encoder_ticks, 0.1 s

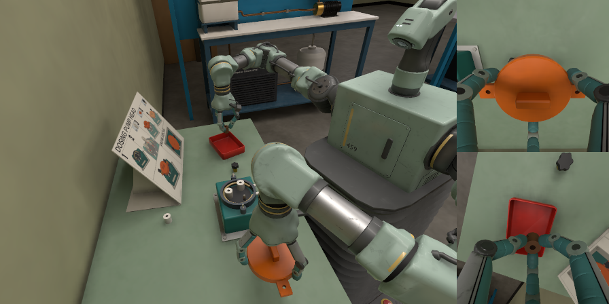R joints 47 99 -39 121 -119 116 -173, 295 -488 131, 0 0 -100, 94 -34 0, 21, tips 0 -18 146, 15 9 146, -17 9 146. L joints 96 24 -79 98 -128 129 131, 485 86 171, 0 1 -100, -21 98 1, 106, tips 0 62 148, 53 -30 147, -53 -29 147. Torso joints 297. Base. Camera 679 316 669, -35 -72 -60, -88 48 -7
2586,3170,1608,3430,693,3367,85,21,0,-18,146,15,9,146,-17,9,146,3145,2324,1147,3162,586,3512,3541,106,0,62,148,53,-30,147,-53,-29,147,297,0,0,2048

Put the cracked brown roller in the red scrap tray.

2548,3197,1616,3421,724,3318,86,5,0,-15,145,12,6,145,-13,6,144,3146,2324,1147,3162,587,3512,3541,91,0,55,148,36,-24,147,-36,-23,147,297,0,0,2048
